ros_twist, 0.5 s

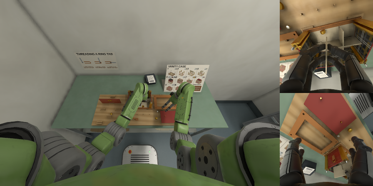R 478 -258 164, 12 12 -98, -70 71 0, 126, tips 19 -75 146, 18 75 146, -18 75 146, -18 -75 146. L 534 -23 141, 26 -5 -97, 24 97 2, 0, tips 19 6 146, 18 -7 146, -18 -6 146, -18 7 146. Base. Head 0 56. Camera 105 -1 879, 56 0 -83, 0 -100 0

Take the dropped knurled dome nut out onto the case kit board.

right_twist: {linear: {x: 0.010, y: 0.046, z: 0.007}, angular: {x: -0.04, y: 0.03, z: 0.49}}
right_gripper: {position: 0.108}
right_thumb: {thumb_x: 0.000, thumb_y: 0.025, thumb_z: 0.001}
right_index: {index_x: 0.000, index_y: -0.026, index_z: 0.000}
right_middle: {middle_x: 0.000, middle_y: -0.028, middle_z: 0.000}
right_ring: {ring_x: 0.000, ring_y: 0.027, ring_z: 0.001}
left_twist: {linear: {x: -0.004, y: 0.021, z: 0.097}, angular: {x: 0.00, y: 0.00, z: 0.02}}
left_gripper: {position: 0.000}
left_thumb: {thumb_x: 0.000, thumb_y: 0.000, thumb_z: 0.000}
left_index: {index_x: 0.000, index_y: 0.000, index_z: 0.000}
left_middle: {middle_x: 0.000, middle_y: 0.000, middle_z: 0.000}
left_ring: {ring_x: 0.000, ring_y: 0.000, ring_z: 0.000}
cmd_vel: {linear: {x: 0.000, y: 0.000}, angular: {z: 0.000}}
head: {pan: 0.00, tilt: 0.00}
